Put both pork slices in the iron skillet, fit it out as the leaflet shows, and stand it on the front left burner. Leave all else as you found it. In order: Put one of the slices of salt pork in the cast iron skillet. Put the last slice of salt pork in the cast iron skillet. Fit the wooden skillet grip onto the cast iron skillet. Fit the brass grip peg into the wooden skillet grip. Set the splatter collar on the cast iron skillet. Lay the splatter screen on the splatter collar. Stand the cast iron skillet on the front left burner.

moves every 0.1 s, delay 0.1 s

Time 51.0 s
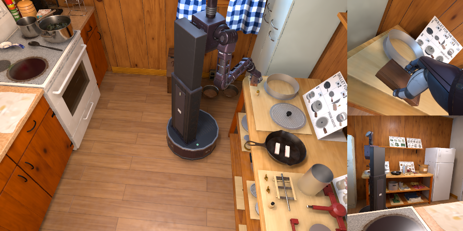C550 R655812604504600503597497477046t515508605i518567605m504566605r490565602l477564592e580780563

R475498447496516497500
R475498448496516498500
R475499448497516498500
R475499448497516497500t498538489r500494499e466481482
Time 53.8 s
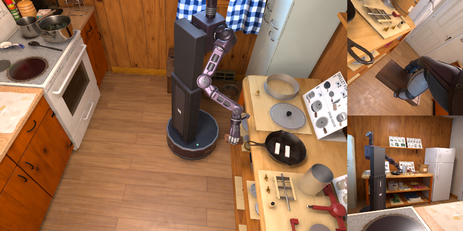C550 R596814467495600501497501400046t512508605i518566605m503566605r489566602l477565592e546749530

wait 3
R501499502
hold
hold
R500499502
hold
R501501502
R504507501500501500500e507510504
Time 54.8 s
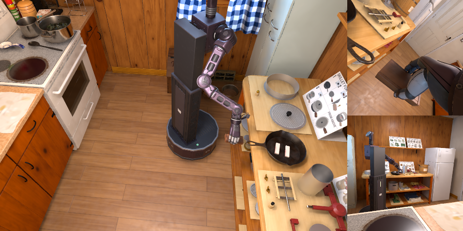C550 R596814468495600501497501400046t512508605i518566605m503566605r489566602l477565592e546749530

R507513501500502499500e513518508
R511513502e515516506
R513509501
R513504500
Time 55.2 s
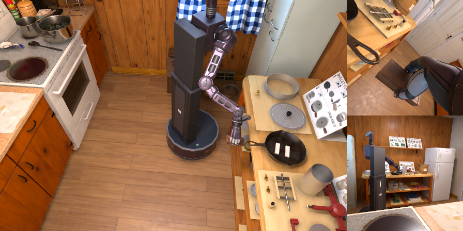C550 R599819468496600501495501400046t512508605i518566605m503566605r489566602l477565592e550755532

R512501500
R513500500
R516500500r501495500l499497500
R521501500
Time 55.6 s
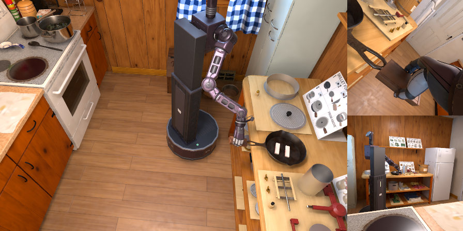C550 R604820467496600501495501400046t512508605i518566605m503566605r489566602l477565592e555756531

R525502499
R528502499
R528502498
R528501498e526499491
